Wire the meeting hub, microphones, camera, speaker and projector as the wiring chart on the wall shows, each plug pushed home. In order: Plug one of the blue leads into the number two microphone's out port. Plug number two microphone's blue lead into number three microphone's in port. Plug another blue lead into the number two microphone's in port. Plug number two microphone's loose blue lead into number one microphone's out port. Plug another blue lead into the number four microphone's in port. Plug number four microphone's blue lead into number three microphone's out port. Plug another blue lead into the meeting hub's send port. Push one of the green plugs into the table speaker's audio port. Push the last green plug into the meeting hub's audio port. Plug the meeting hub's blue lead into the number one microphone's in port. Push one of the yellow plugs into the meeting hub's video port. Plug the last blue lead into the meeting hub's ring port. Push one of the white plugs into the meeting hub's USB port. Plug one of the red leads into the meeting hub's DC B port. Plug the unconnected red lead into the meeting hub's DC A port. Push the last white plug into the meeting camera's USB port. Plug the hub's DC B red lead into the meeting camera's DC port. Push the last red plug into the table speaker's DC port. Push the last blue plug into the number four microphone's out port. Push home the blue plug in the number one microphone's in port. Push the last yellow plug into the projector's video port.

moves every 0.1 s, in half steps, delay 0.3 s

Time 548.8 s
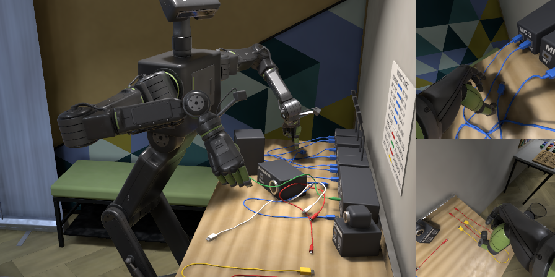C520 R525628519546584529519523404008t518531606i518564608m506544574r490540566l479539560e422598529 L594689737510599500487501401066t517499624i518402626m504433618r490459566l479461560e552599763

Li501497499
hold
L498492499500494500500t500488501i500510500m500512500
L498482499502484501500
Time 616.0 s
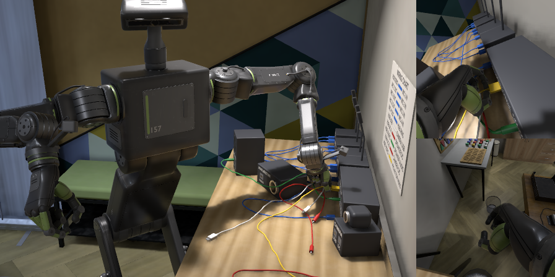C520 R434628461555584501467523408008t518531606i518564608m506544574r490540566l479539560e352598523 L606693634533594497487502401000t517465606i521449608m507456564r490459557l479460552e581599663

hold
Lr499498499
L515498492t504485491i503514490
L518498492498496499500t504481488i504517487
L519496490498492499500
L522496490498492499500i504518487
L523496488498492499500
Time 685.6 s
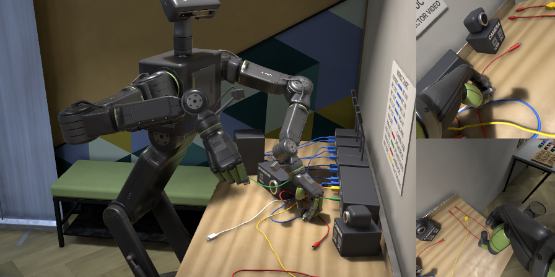C520 R524628522547584528518523404008t518531606i518564608m506544574r490540566l479539560e421597534 L580698596496599490418502558006t514469625i523447625m506449625r490457556l478459551e584615681

L495532509t501488497i499504499m500505498
L492542509t501500500i500501500m500501500
Lt500502500i500498500m500498500
L494544510t500505500i500496499m500496500
Lt500511500i500488499m500485500r500501502l500501501
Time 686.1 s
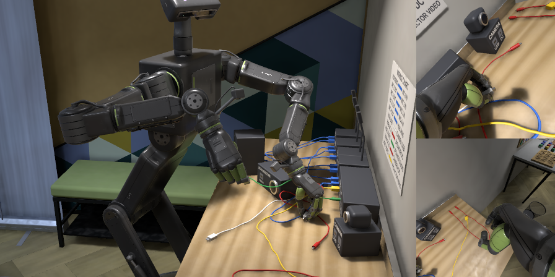C520 R524628522547584528518523404008t518531606i518564608m506544574r490540566l479539560e421597534 L580698596496599490418502558006t514469625i523447625m506449625r490457556l478459551e583615681

L495540509t501514501i500484499m500480501r500503503l501503503
L502536504t501516502i500486500m500479502r500501505l501502505
L508530499t502518502i501488500m500482502r500501503l500501503
L512530495t502518503i501494501r500499505l500500502
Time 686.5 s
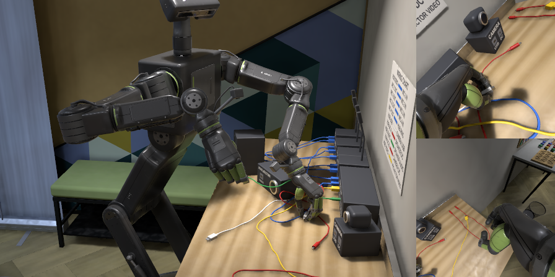C520 R523628523547584528518522404008t518531606i518564608m506544574r490540566l479539560e421597534 L580698596495599490418502558010t514468623i523442625m506445623r490457556l478459551e583616681

L514528493t502502502i501498500m500496502r500501506l500500504
L511518502t503488500i500505500m500505501r500501503l501500502
L509508513t504477496i499510499m500511499r500500498l501499499
L512494523t504474494i499510498m500511498r500500497
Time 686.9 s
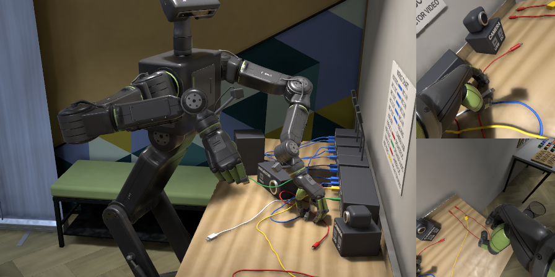C520 R524628522547584528518523404008t518531606i518564608m506544574r490540566l479539560e421597534 L582698595495599490418502558036t513477622i523426625m506427623r490459561l478461556e583615679

L516480527t502484496i499506499r500500497l501499497
L516468527t500496500i500503500m500503500r500500497
L512470523t499507503i500499501m500498502l500500498
L505482515t499508503r500500497l500500498
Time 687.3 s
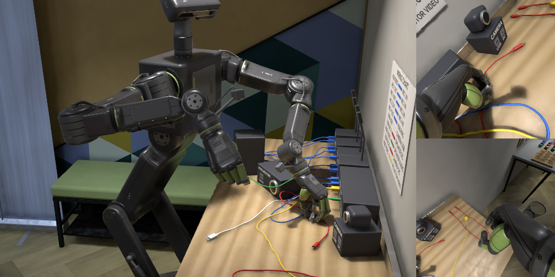C520 R524628522547584528518523404008t518531606i518564608m506544574r490540566l479539560e421597534 L584698596495599491418501558012t516461621i523434624m506435623r490459563l479460556e584614681

Lr500499498l500499499
Lt500508501m500498500
Lt500510501i501497501m500496501r500502504l500501503
Lt500508501l500501503
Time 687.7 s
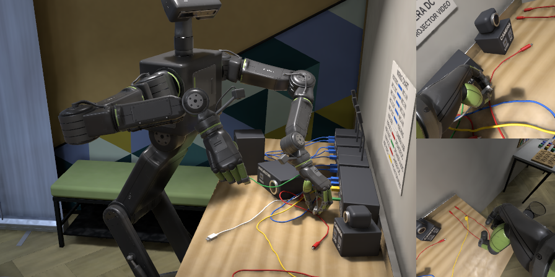C520 R524628522547584528518523404008t518531606i518564608m506544574r490540566l479539560e421597534 L587693600495599491418501557014t515464622i523434625m506435624r490459560l479460553e586611686

Lr500502504l501502504
L499496502500498500500r500500502
L497494500500486500500r500500502l500501502
L496492499500474500500l500500502
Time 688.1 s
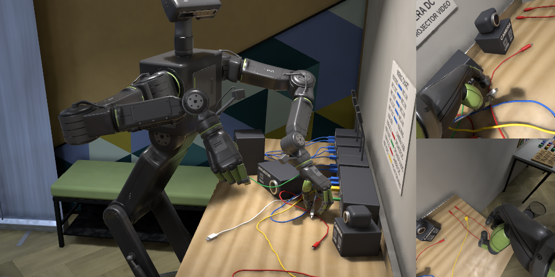C520 R524628522547584528518523404008t518531606i518564608m506544574r490540566l479539560e421597534 L587693600495599491418501557027t515474624i524432625m506432625r491461562l479461555e586611686

L494500498500472500500r500499501
L498508499500478500500
L507510498498488499500r499499501
L514504496
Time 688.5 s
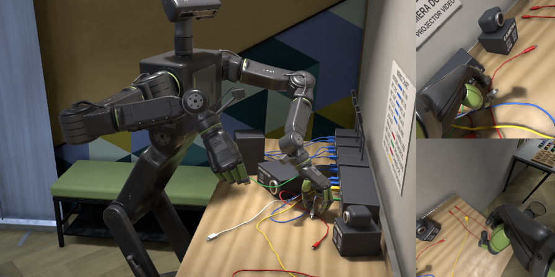C520 R524628522547584528518523404008t518531606i518564608m506544574r490540566l479539560e421597534 L587692600496599490413501549029t515475624i524431626m506431625r491461564l479462558e585611684

L517500496
L517498496
L517500496
L517500496
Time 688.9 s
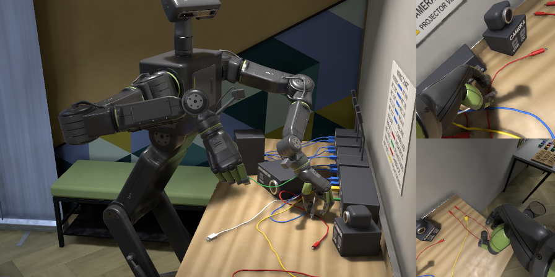C520 R524628522547584528518523404008t518531606i518564608m506544574r490540566l479539560e421597534 L588694599497599490408502540029t515475624i524431626m506431625r490460565l479461559e584614681

L514502496
L513502498
L507502501
L503502503500500500500
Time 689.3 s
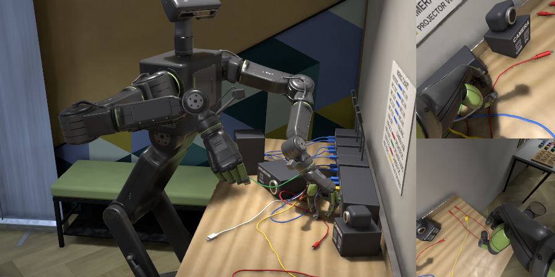C520 R524628522547584528518523404008t518531606i518564608m506544574r490540566l479539560e421597534 L592694597497599490408502540029t515475624i524431626m506431625r490460565l479461559e584614681

L503502503
Lt499499500
hold
Lm500498500
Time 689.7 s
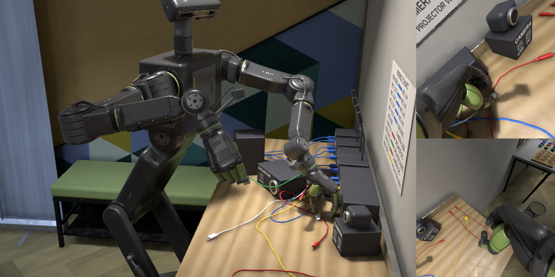C520 R524628522547584528518523404008t518531606i518564608m506544574r490540566l479539560e421597534 L593695597497599490408502540029t515476624i524431626m506432625r490460565l479461559e584614680

Lm500497500
hold
L503494505t499498500
L503488508m501496501
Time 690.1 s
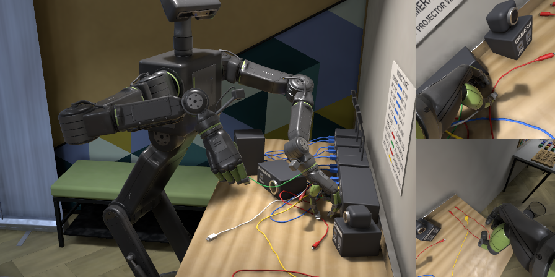C520 R524628522547584528518523404008t518531606i518564608m506544574r490540566l479539560e421597534 L593695597497599489408502540029t515476624i524431626m506433625r490460565l479461559e584614680

L497482516
L490480523t500501500m500496501
L486484525m500499500
L486490519m499501500e505486507
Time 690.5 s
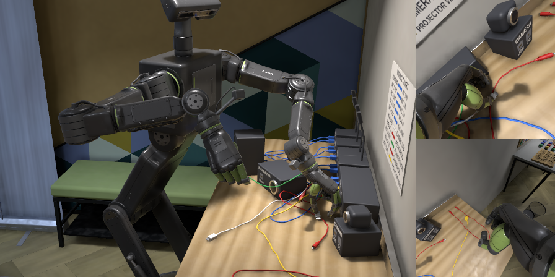C520 R524628522547584528518523404008t518531606i518564608m506544574r490540566l479539560e421597534 L593694597497599490408501540028t515475624i524431626m506432625r490460565l479461559e584613681

L491494511m500502500e503488503
Le500498497
hold
L500498503
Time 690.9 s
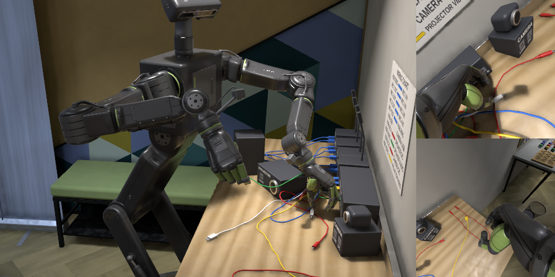C520 R524628522547584528518523404008t518531606i518564608m506544574r490540566l479539560e421597534 L591691601497599489408502540030t515475624i524431626m507429626r490460565l479461559e586611684

hold
hold
L486502498502494489500
L473506495503490479500
L467514492502488470500
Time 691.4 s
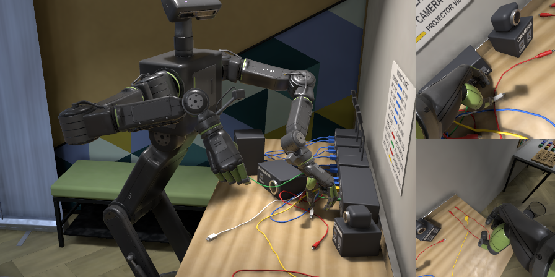C520 R524628522547584528518523404008t518531606i518564608m506544574r490540566l479539560e421597534 L591691601497599490408502540030t515475624i524431626m507431626r490460565l479461559e586610684

L470520495499490467500
L476518500497494473500
L482514506496498480500
L483508507495500488500
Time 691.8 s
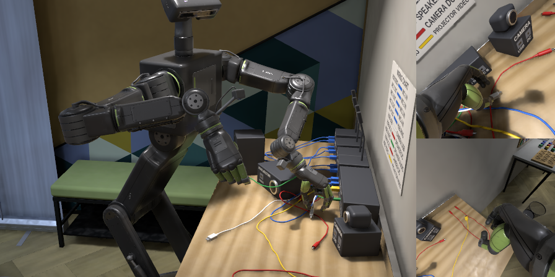C520 R524628522547584528518523404008t518531606i518564608m506544574r490540566l479539560e421597534 L587693600511599491407514535030t515475624i524431626m507431626r490460566l479461559e583614678

L481502510497500492500
L479498509
L479498509
L479498509500500503500
